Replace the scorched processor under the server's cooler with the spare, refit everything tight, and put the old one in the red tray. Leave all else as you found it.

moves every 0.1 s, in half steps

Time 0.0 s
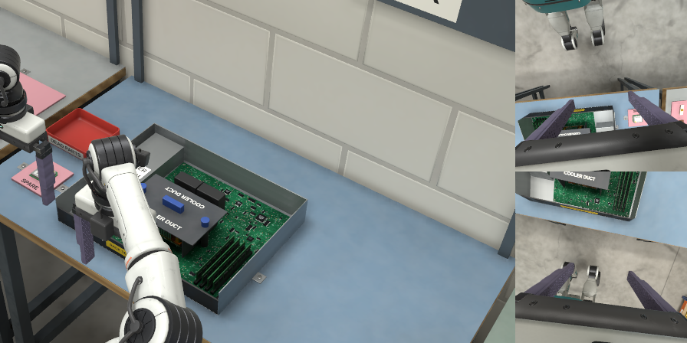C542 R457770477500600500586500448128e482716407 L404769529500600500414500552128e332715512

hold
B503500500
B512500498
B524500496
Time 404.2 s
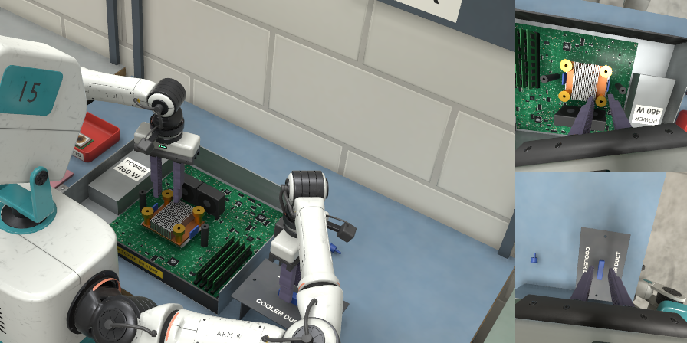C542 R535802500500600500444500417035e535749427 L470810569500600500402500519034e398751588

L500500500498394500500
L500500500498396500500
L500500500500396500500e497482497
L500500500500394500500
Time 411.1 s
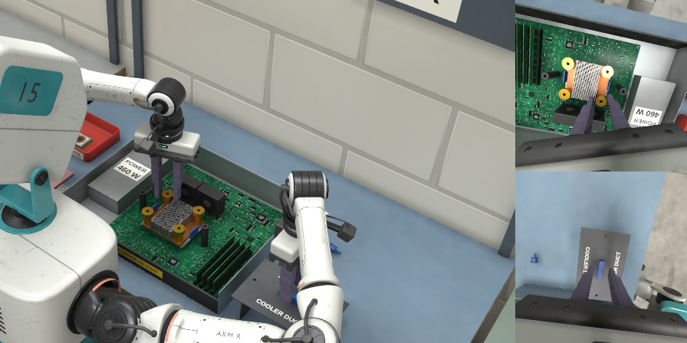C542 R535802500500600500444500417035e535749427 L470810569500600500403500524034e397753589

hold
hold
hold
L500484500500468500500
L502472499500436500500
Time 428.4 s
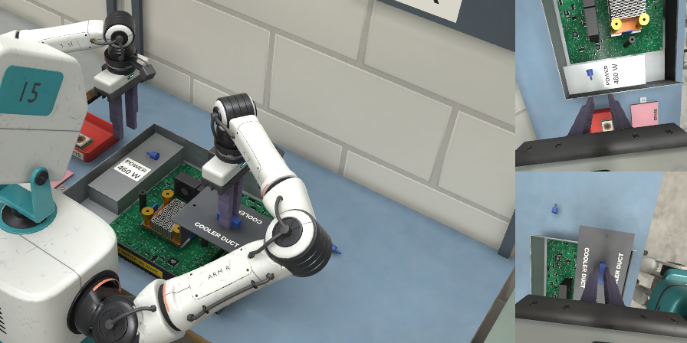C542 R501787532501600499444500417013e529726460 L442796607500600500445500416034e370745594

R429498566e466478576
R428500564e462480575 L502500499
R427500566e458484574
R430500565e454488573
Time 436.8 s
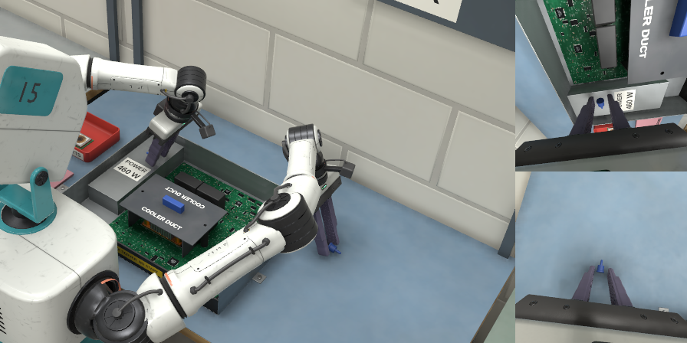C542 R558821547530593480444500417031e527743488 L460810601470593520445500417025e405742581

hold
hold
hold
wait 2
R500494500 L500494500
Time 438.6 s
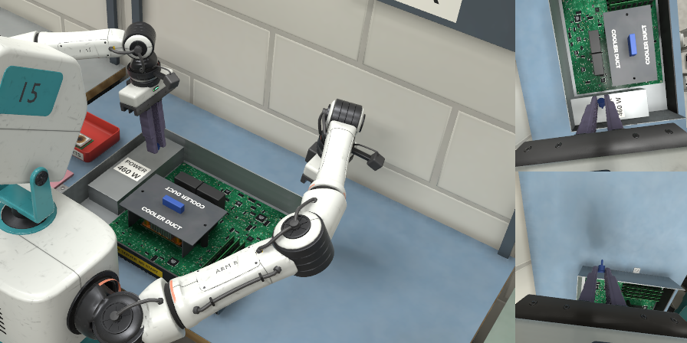C542 R544796549487599510444500417017e533739472 L461796593515599491445501417017e380741591

R429496496519500530500 L496498466480500472500
R427498496519500530500 L497498464480500472500
R427498496519500530500 L494496466480500472500
R429498496519500530500 L494496467480502472500
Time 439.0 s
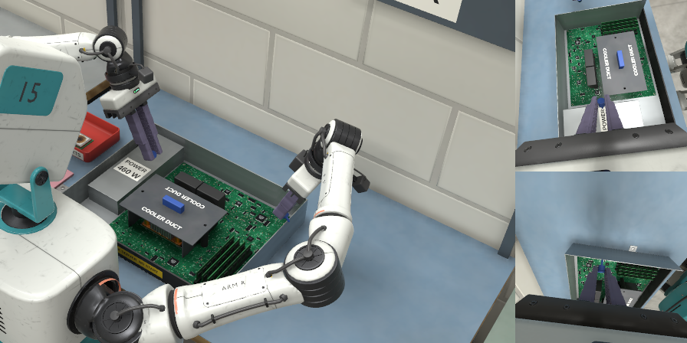C542 R528795548466591524444501417017e537743460 L460795585535591477445500417017e365747595

R429496496517500529500 L494496466480502472500
R429496496517500529500 L496494466480500472500
R429494496519500530500 L496494468480500472500
R429494496519498530500 L494494467480500472500
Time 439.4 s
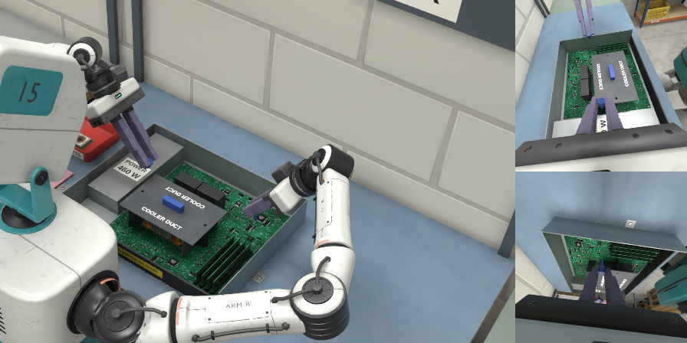C542 R512794547447577536444500417017e539750450 L459794578554577465445500417017e351756595

R431494497519498530500 L494494467480500472500
R431492495519500530500e502526459 L494494467481502470500
R431492495520500528500 L494494467481502470500
R431494495520500528500 L493494469480500472500
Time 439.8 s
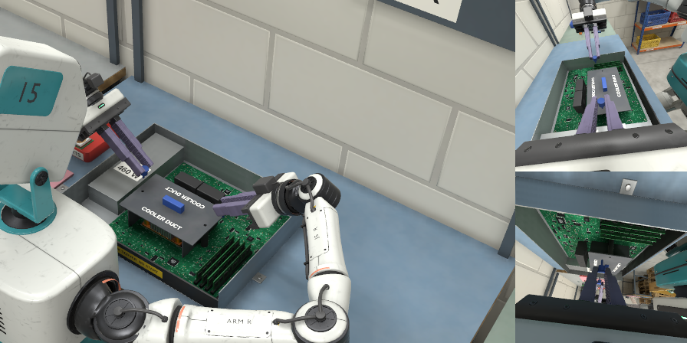C542 R496792546432557546444501417017e540756441 L458792570568557454444500417017e339765593

R437498494518500527500 L494498474484500475500
R464502497510500517500 L496504484489500485500
R490506499 L499506496
R500510500 L500510500
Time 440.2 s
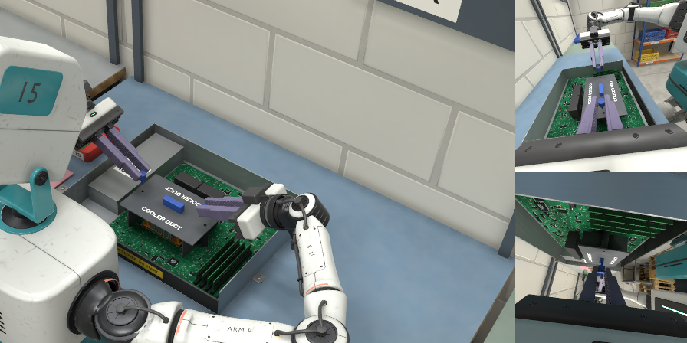C542 R490793546427547550444500417017e540761437 L457793568574547451445500417017e333770590

R500510498 L500510500
R500506500
R500502500 L500502500
hold
hold
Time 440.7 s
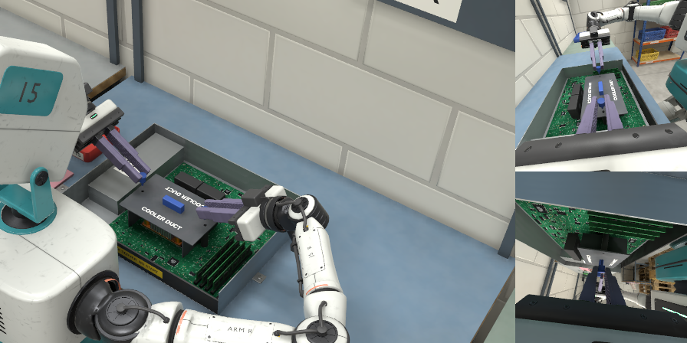C542 R490794546427547550444500417017e540761437 L457794568573547451445500417017e334771590

R502506499 L500506498
R505512497 L499512498
R503514497 L499514498
R500512498 L500512500e496498499
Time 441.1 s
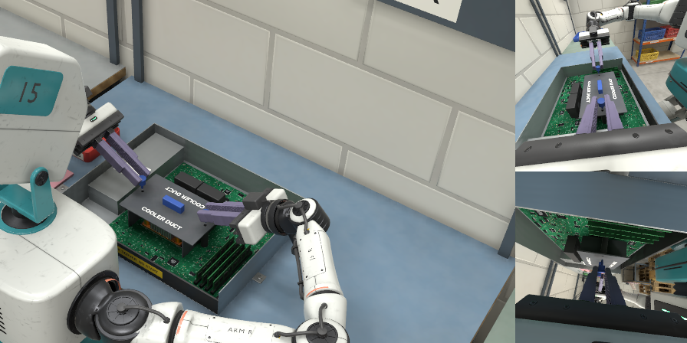C542 R490796545427547550444500417017e540762437 L457796567573547451445500417017e333771590

R500510500 L501510502e502498500
R500508500 L500508502
R500506500 L500508500
R500506500 L500506500
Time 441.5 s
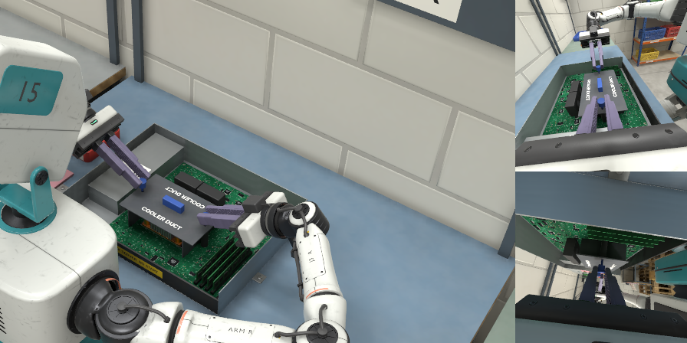C542 R490798545427547550444500417017e540763437 L457798567573547451445500417017e333771590

R500504500 L500504500
R500504500 L500504500
R500506500 L500506500
R500508500 L500508500
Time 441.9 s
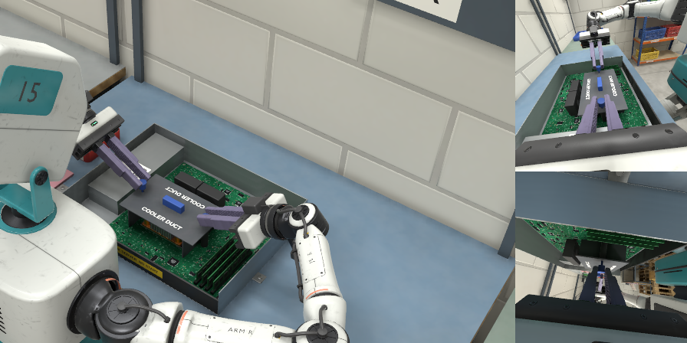C542 R490799545427547550444500417017e540763437 L457799567573547451445500417017e333772590

hold
hold
R501508502 L500508498
R501510502 L500510498
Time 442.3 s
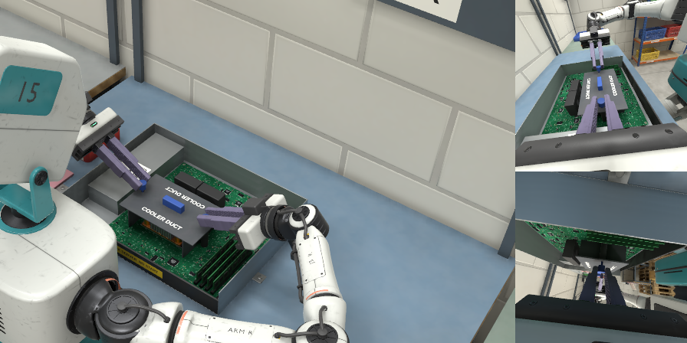C542 R490799545427547550444500417017e540763437 L457800567574547451445500417017e333772590

R501514502 L500514498
R501518502 L500518498
R501520502 L500518498
R501524502 L500522500
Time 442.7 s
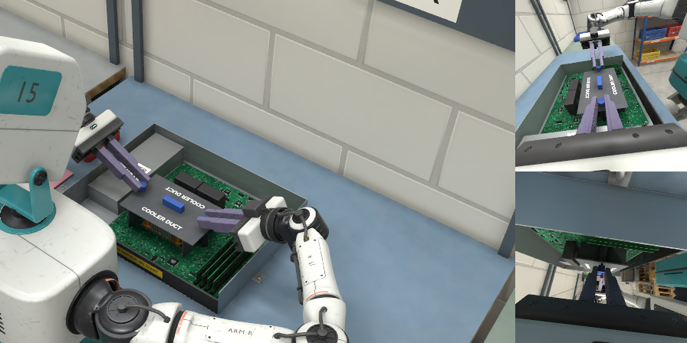C542 R490801545427546550444501417017e540764437 L457801567574546451445501417017e333773590

R501526502 L500528500
R501530502 L500530498
R501530502497500497500 L500526498
hold
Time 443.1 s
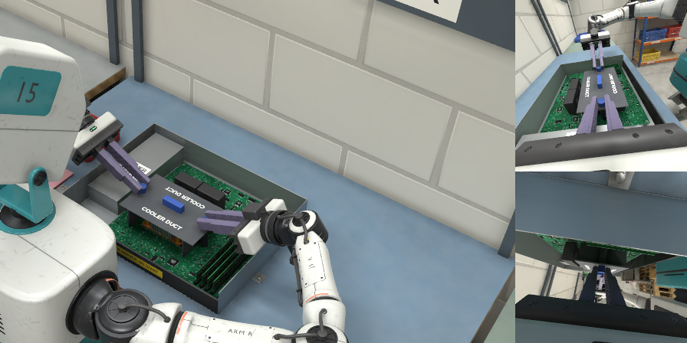C542 R490802545426545551444501417017e540765437 L457802567575545451445501416017e333774590

hold
R502516500 L500516498
R502508500 L500508498
R502504500 L500504498
R502500500 L500500498
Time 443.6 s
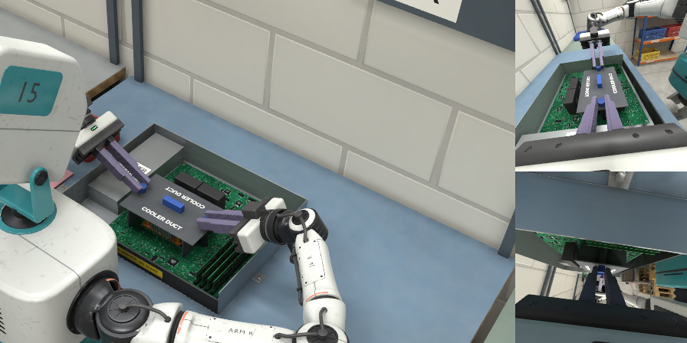C542 R490802545427546550444500417017e540764437 L457802567574547451445500417017e333773590

R502498500 L499498498
R502496500
L500496498
hold
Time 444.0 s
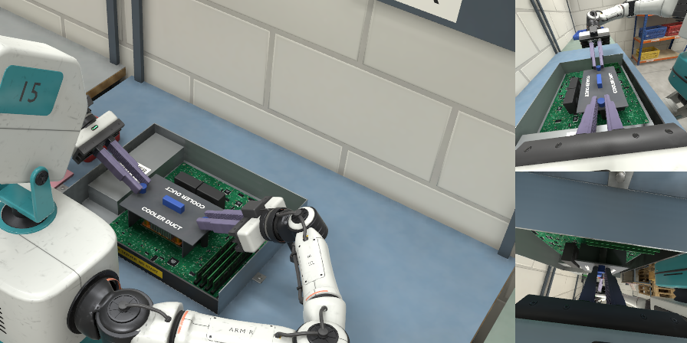C542 R490802545427547549444500417017e540764437 L457802567573548451445500417017e333773590

hold
R500500500500500500500 L500500500500500500500
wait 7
R500500500500500500528 L500500500500500500528
hold
hold
hold
hold
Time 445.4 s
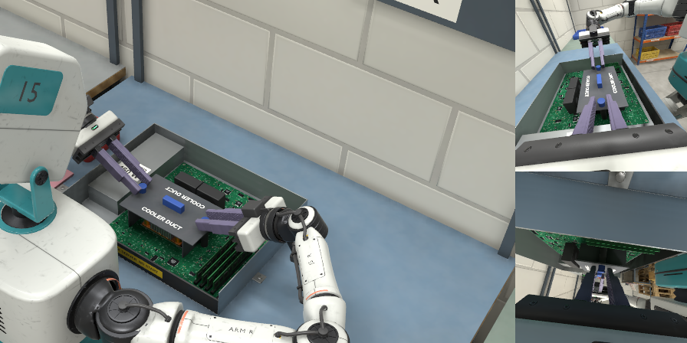C542 R490802545427547549444500417036e540764437 L457802567573548451445500417036e333773590

hold
hold
hold
R508476494502500500500 L491476504500500498500
R517454490 L483454510
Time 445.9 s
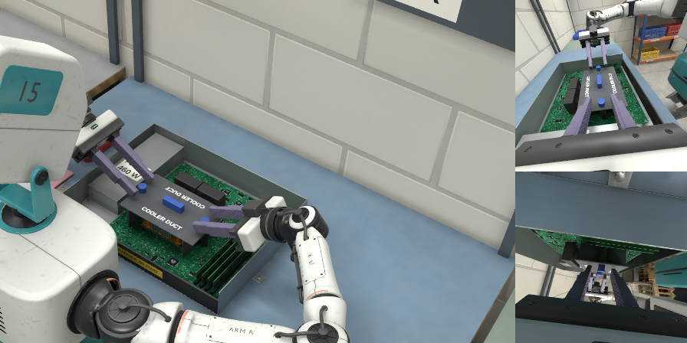C542 R491800545427547549444500417045e540764437 L456800568573547451445500417045e332772590

R524448486 L478450513
R527454484 L475454516
R528458480 L472458520
R528460478 L470458521
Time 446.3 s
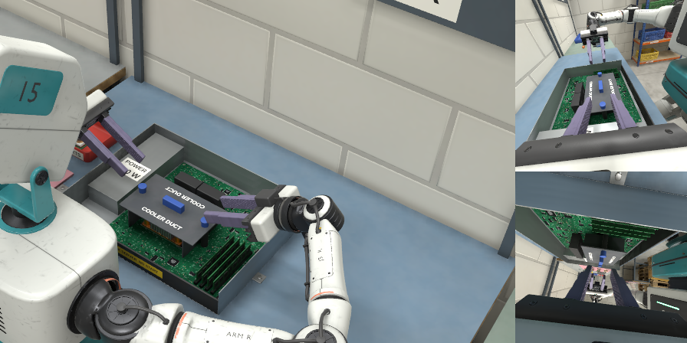C542 R497789541427547550444501417045e539762433 L451789572574547452445500417045e329769588

R530462481 L470462519
R529464483 L470466519
R524472486 L476472514
R518480488 L482480512
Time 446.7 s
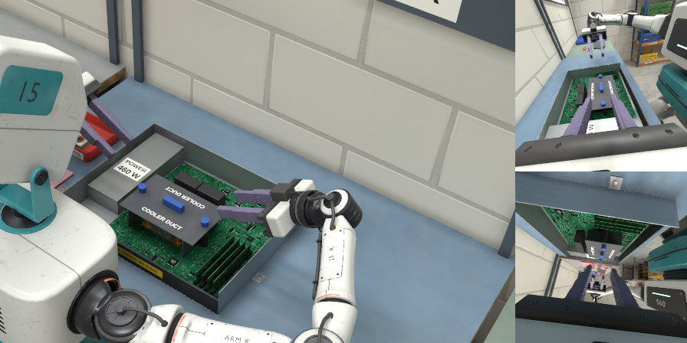C542 R503781537427547550444501417045e539761431 L444782576574547451445501417045e325767586

R508490494 L492490506
hold
hold
hold
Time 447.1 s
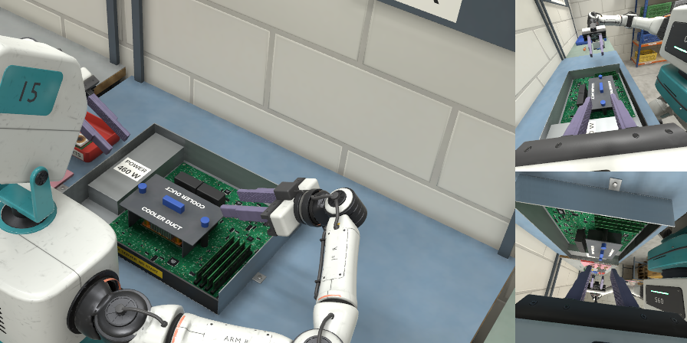C542 R504780536427547550444500417045e539761430 L443780576574547451445500417045e325767586

hold
L500500500
hold
hold
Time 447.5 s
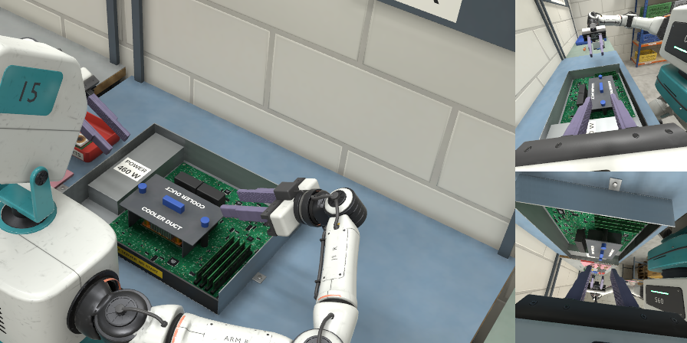C542 R504780536427547550444500417045e539761430 L443780576574547451445500417045e325767586

hold
hold
hold
hold
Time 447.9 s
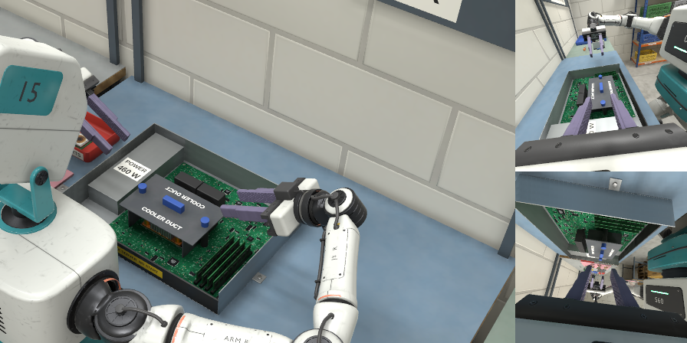C542 R504780536427547550444500417045e539761430 L443780576574547451445500417045e325767586

done
